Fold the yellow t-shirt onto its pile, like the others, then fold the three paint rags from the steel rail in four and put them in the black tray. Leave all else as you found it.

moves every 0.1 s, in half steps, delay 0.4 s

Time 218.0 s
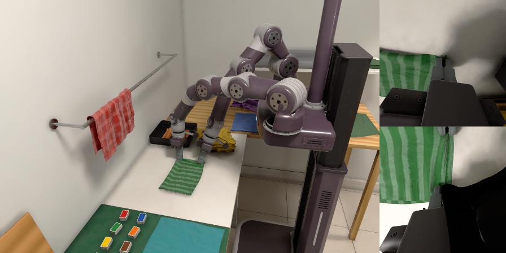C527 R504694527465594498514507599003e554578535 L478695538498600495533506594004e517588509

R501478493502500499500 L501478493
L500488496
L501496497
R502500499
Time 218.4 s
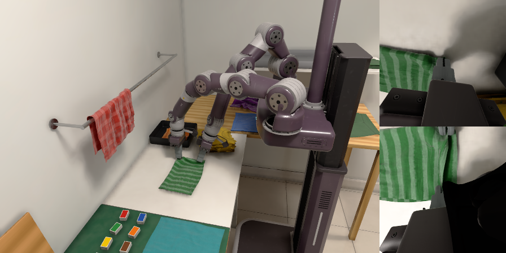C527 R503689525465594499514506599002e554573534 L478690536498600495533505594002e516583508

hold
R502498499
hold
R499502498500502500500 L500502500
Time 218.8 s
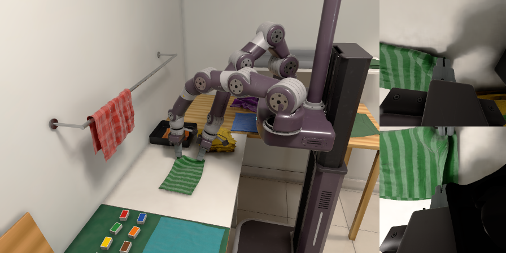C527 R503688525466594500514505599002e553572533 L477689536498600495533506594002e516581508

R496510500503504501500 L501508502
R489518501506504499500 L503514503
R486522502508504498500 L503516503
R490518502506504499512 L502512504
R498508505 L503504501
R503500507501502502513
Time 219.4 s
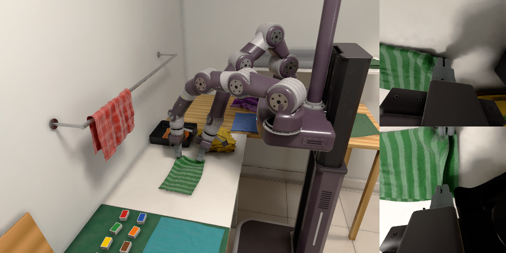C527 R503690525466594502516504599002e551573532 L477690536498600495533506594002e516583508

R506498508500502500500
R508496507500502500507
R511496506
R517494503
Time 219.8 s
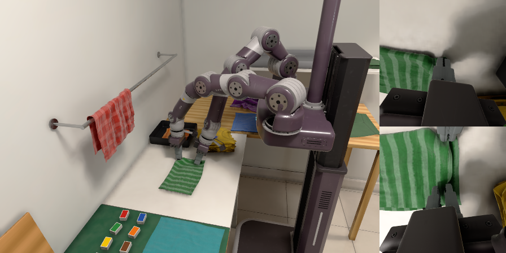C527 R501693526466594506518500598025e548576531 L478692536498600495533505594002e516585508

R519494498
R518496496
hold
hold
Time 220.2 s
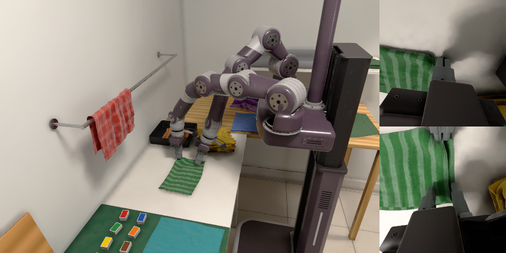C527 R502693527466594506519500598033e550575532 L478692536498600495533506594002e516585508

hold
hold
R505500497501502502500
R510500498502502504500
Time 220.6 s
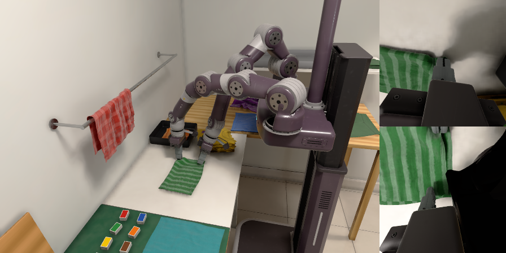C527 R505692527466594506519500598033e552574531 L478692536498600495533506594002e516585508

R510500498501500506500
R510502498502500508500
R507504497502502508500
R504506498501500506500
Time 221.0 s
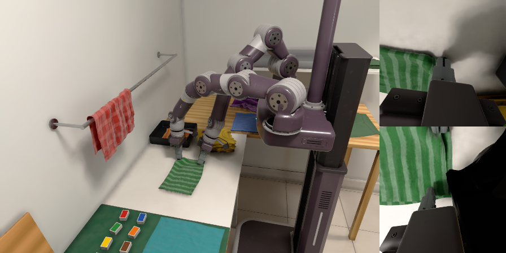C527 R505692527466594507520500598033e553575531 L478692536498600495533506594002e516585508

R502508499
R502508499501500502500e495508498
R502506499
hold
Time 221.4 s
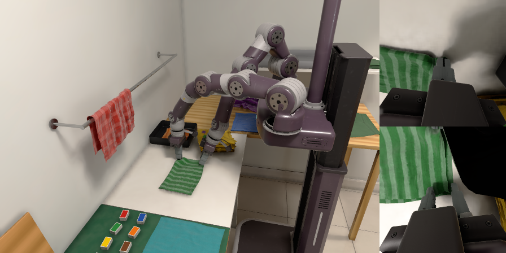C527 R507693526461592508521500598033e558578532 L478692536498600495533506594002e516585508

hold
hold
R502502499500500500495
hold
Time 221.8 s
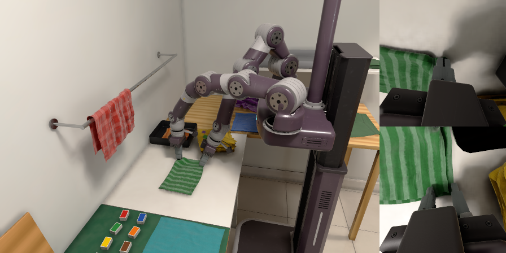C527 R507694526460591508520500598033e558579531 L478692536498600495533506594002e516585508

hold
hold
R503502501499500498494
hold
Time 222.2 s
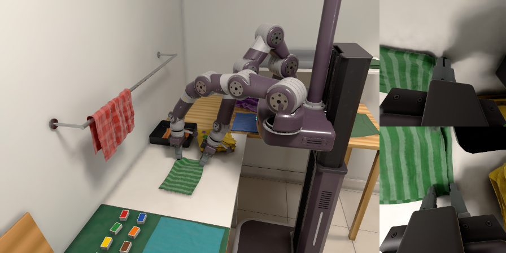C527 R507694526460591509520500598029e558579531 L478692536498600495533506594002e516585508

hold
hold
R503502501500500500496
hold
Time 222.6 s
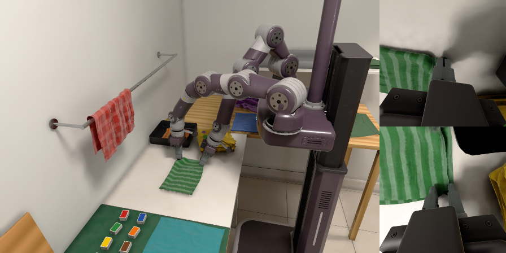C527 R507694526460591508520500598023e557579531 L478692536498600495533506594002e516585508

hold
hold
R502502499500500500493
hold
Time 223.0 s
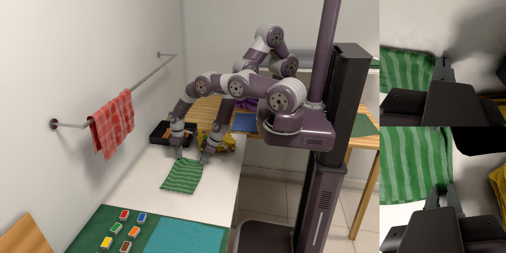C527 R507694526460591508520500598019e558579531 L478692536498600495533506594002e516585508

hold
hold
R502502499500500500494
R502502499500500500494
hold
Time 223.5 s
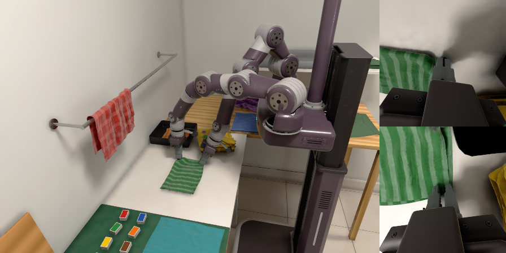C527 R507694526460591508520500598012e558579531 L478692536498600495533506594002e516585508

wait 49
R502496499 L501496497
R500490496497500499500 L500492496
R498480492 L499486494
R496472491497498499500 L500484491
R496472491499496498495 L499482489
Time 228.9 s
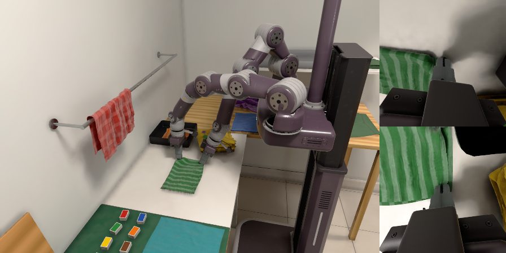C527 R507694526460591508520500598004e558578531 L478692536498600495533506594002e516585508

R497476493499496498500 L500484491
R499484494 L501490493
hold
R502498499
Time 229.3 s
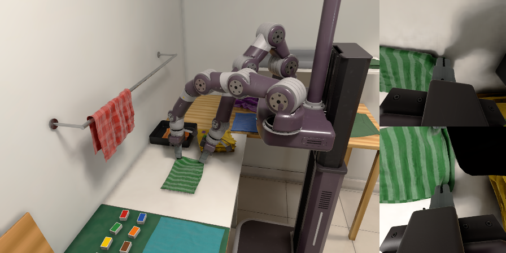C527 R506690525460592506519501598003e557574531 L477690535498600495533505594002e515581507

L502498499
hold
hold
hold
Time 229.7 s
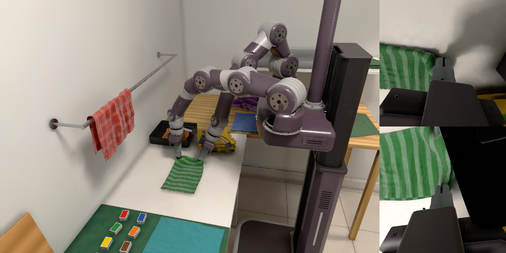C527 R505687524461592506518501598002e556572530 L477688534498600495533506594002e515580507

R500488496 L500488496
R498478492 L500478491502500499500
R497470488 L498470486
R497470484500498500500 L497468479
R494468477 L494466477502500499500
R492470473500498500500 L491468471
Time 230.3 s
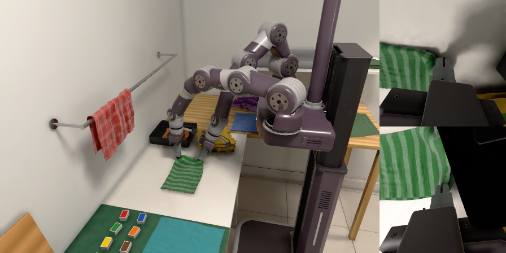C527 R505685523461592506518502598002e556570530 L477686533498600496533505594002e515577507

R490472465499496498500 L490470463504500498500
R488474455501494497500 L489472452504500498500
R483476444501494497500 L488474444505500497500
R483480439502494499500 L485478439505500497500
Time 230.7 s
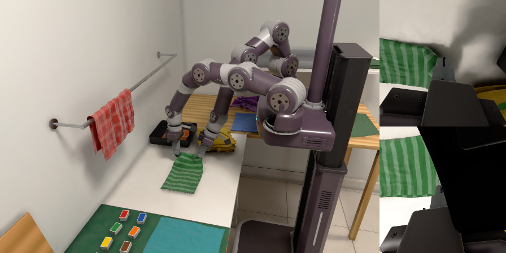C527 R503679518461592505517502599002e554563527 L475679528498600497533503594002e513570503

R483490439504494498500 L485488439505500497500
R485500443504494498500 L485500443505500497500
R485510448502494499500 L486512445505500497500
R484518450503494501500 L489520448505502497500
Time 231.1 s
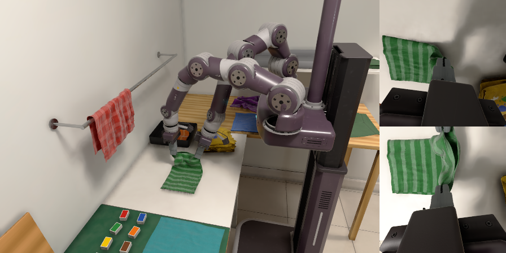C527 R500674507462592504513500599002e549558519 L472674517500600501533499594002e510562495

R488524455504494500500 L489526452505502497500
R490526458504494500500 L491528456505502497500
R491528462503496501500 L491528460506502499500
R491526467503498501500 L492528464504502500500
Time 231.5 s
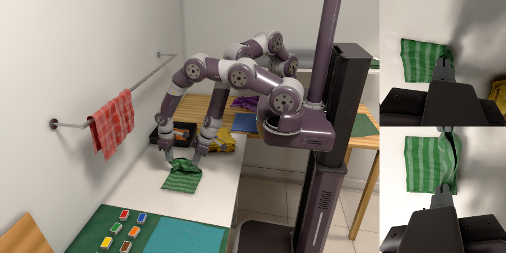C527 R497676496463593506508497600002e545561509 L469677505502600506534494594002e506563486

R493526470503498501500 L494528468504500498500
R493526475504498500500 L495526474505500497500
R494526478 L496526478506502499500
R496524482503498501500 L495524480504502500500
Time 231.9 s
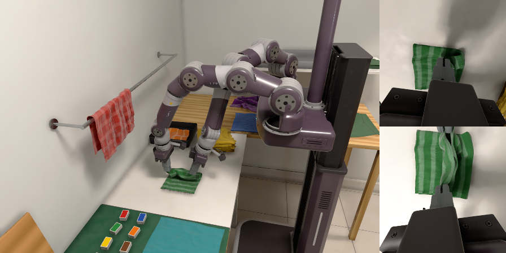C527 R494683487463593508506494600002e543569503 L466683495504599510535490593002e502569479

R498520486 L497520484
R499516489503498501500 L499516487502500499500
L500508496
R502500499
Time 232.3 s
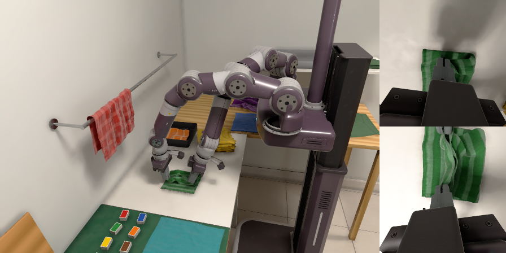C527 R493689482464593510505491599002e543576499 L465689490505599513536485592002e500575474

L503498501
hold
hold
hold
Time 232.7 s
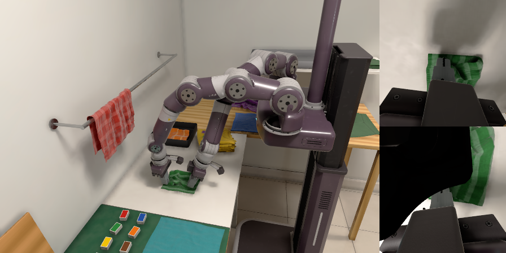C527 R492691481463592511504489599002e543579498 L464692488506599514536485592002e500578472

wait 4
R501500497500500500512 L501498497501500502512
R500500496498500501524 L499500494500500500524
R498500492 L498500490498500501500
R497500488498500501500 L497500488496500502500
R499500487496500502500 L497498488495500503500
R499498487494500501500 L498498486493500503500
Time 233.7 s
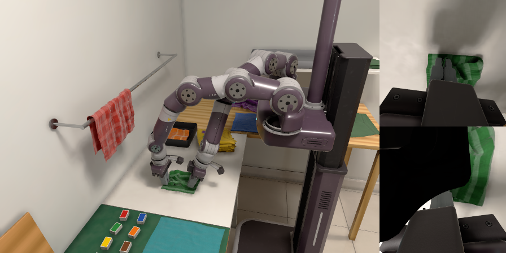C527 R492691480463592511504489599025e543580498 L464692488505599515536484592025e499578472

R498496486494500501500 L498496486493500503500
R497494484494500501503 L497494484493500503503
R498486486494500501500 L498488486493500503500
R497478488496500500500 L499478487493500503500
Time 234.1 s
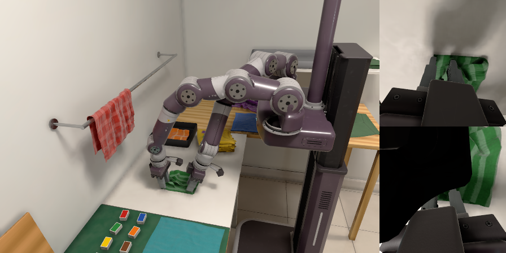C527 R491692477463592509504492600026e543581497 L463692485505599512536488592026e499578471

R500472496496500500500 L500468491493504503500
R503468501497502499500 L501462493495506503500
R502464504497504497500 L500460491496508502500
R502464504 L499458489496508500504
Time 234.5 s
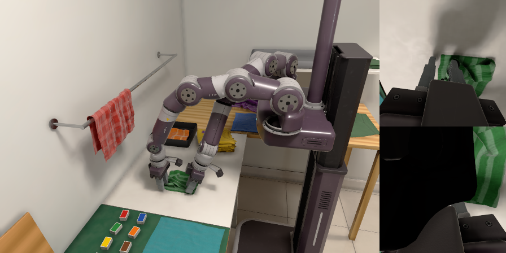C527 R490690474463593505504496600029e543579497 L462691481502600507536493593029e499575471

R503468505497502497500 L499456489496510500500
R502472508498502496503 L500454487496510502500
R503478512498504496503 L501454484498512501500
R502484514497506497500 L499454483498516501500
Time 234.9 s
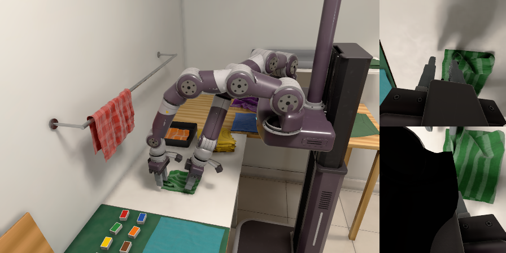C527 R490683474464593503506498600029e543572498 L461683479501600503541497591029e500567471

R503490525497508497500 L498454481498518501500
R501492535497508497500 L497454479498520501504
R500494544498508496500 L498456477500522500500
R498492549498508496500 L499458474499524498504
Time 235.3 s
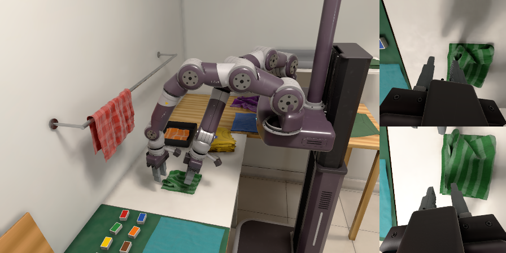C527 R490678475466594503508500600032e542567500 L461674476500600501548499588033e502559469

R500494548496508495500 L497458470499524498500
R499498547496508495503 L497458470500522500500
R499500545497508497500 L498460468500522500500
R499502540497508499500 L498462468500522500503
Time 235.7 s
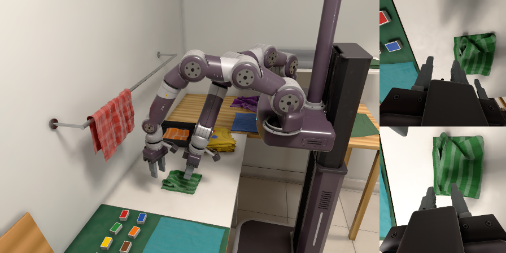C527 R490677483468595503514502599032e539564504 L460664471500600501562500579038e504552465

R499506536497508499500 L496464467500520500500
R496510535497508499500 L496468467500520500500
R497512532499508498500 L498470468500518500500
R496512530497506499500 L498472468498518501503
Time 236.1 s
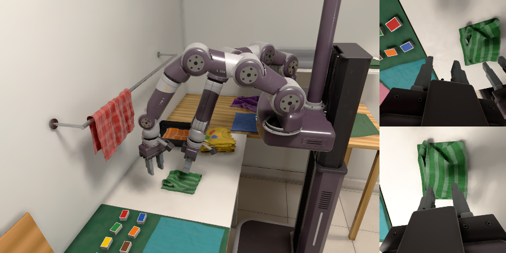C527 R489677493471596501519505598035e537562510 L459656464500600500574500567041e506546460

R497512528497506499500 L498474468498518501500
R498512525497506499500 L498478472500514500500
R500508515 L500486485500508500500
L502494495
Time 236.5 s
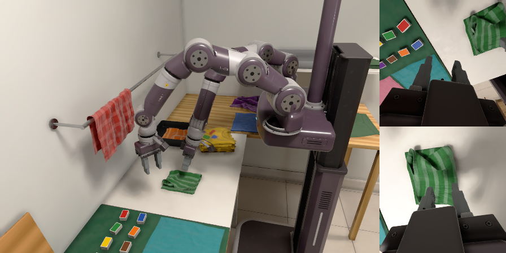C527 R487679499472596501525506597035e534563514 L458649457500600501583500556044e508542456

hold
hold
hold
R503498501
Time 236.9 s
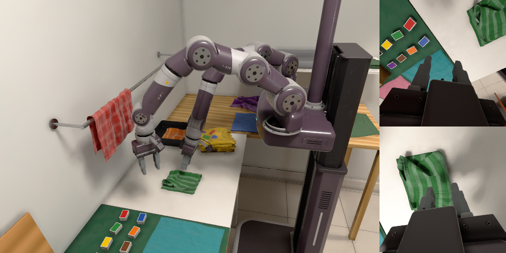C527 R487682504473596501528507596035e533565517 L457646452500600501588500548044e508541454

hold
L502498504
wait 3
R501504502500500500497
R500512504500500500496
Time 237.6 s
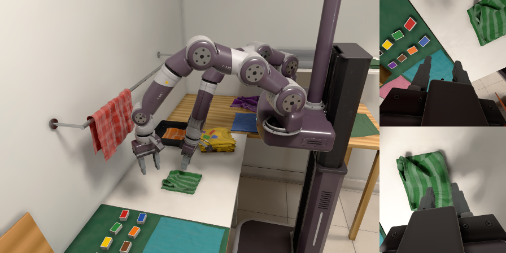C527 R487682503473596501528507596035e533565516 L457646452500600500588500548044e508541454

R498520505
R498526505
R497528503
R501530502
R501530502
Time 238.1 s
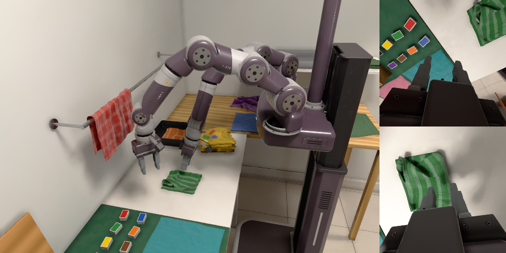C527 R486684504473596501528507596031e532567517 L457646452500600500588500548044e508541454

R503528501
R503522501
R503516501
hold
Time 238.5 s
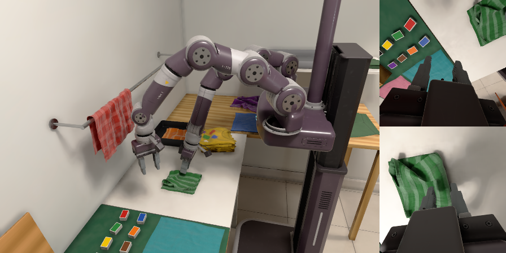C527 R485690504473596501528507596031e531574517 L457646452500600500588500548044e508541454

hold
L503498501
R503500501500500500494
hold
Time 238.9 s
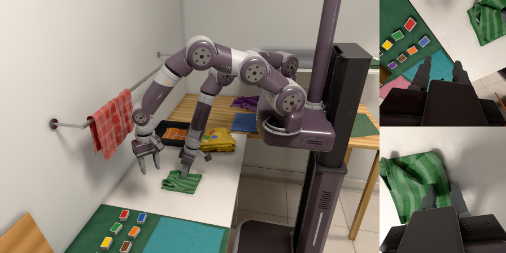C527 R485695504473596501528507596031e531578517 L457646452500600500588500548044e508541454

hold
R503500503500500500492
hold
hold
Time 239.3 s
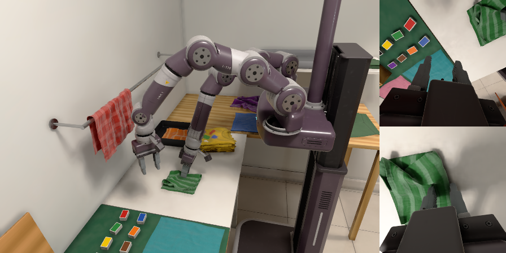C527 R485695504473596500528507596025e531578517 L457646452500600500588500548044e508541454

hold
R503500503502500499493
hold
hold
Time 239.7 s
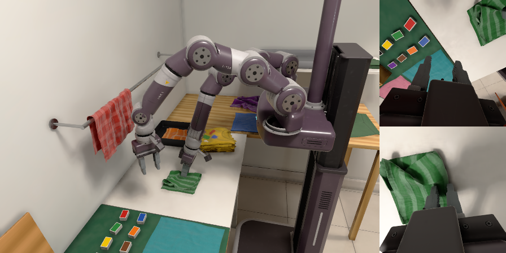C527 R485695504473596500528508596018e531578517 L457646452500600500588500548044e508541454

hold
R505500502500500500494
R505500502500500500494
hold
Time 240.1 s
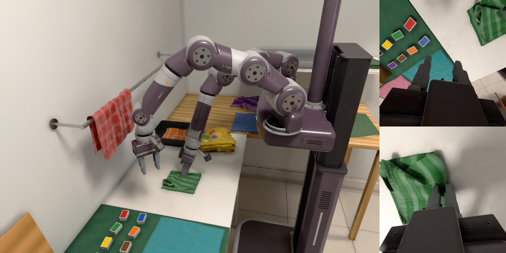C527 R485695504473596501528507596012e531577517 L457646452500600500588500548044e508541454

hold
hold
hold
hold
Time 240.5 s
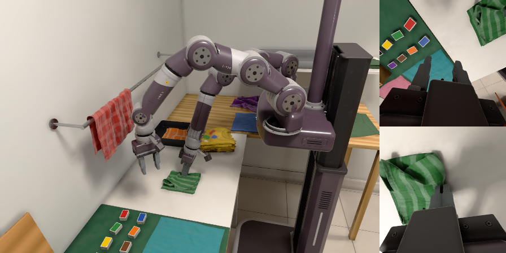C527 R485695504474596501528507596004e531577517 L457646452500600500588500548044e508541454

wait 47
R503486497
R500472491503500501500
R498462486504500500495
R498456486504500498500
R497452488504500498500
R495448489505500497500
R495450489506500499500
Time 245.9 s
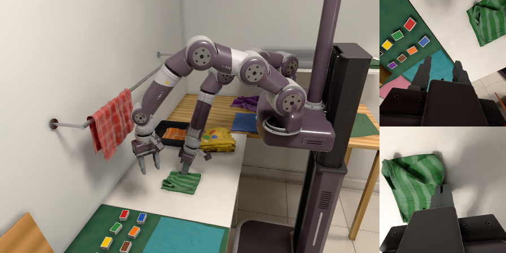C527 R485691503473596502528506596003e531574515 L457646452500600500588500548044e508541454

R498454492506500499500
R497460495505500497500
R498466496504500498500
R501480497
